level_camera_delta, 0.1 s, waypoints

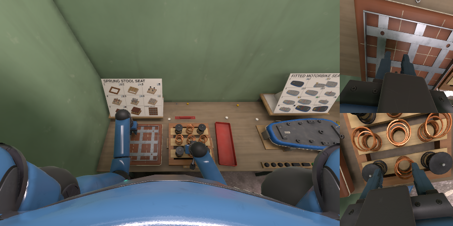R 132 791 229, 0 95 30, 100 0 0, 64. L -254 807 347, 0 100 0, 100 0 1, 25. Base. Head 0 58. Camera 947, 0 85 53, 100 0 0

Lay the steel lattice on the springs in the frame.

R430489506495500500460 L437495500501501500497 B500500500 E501499
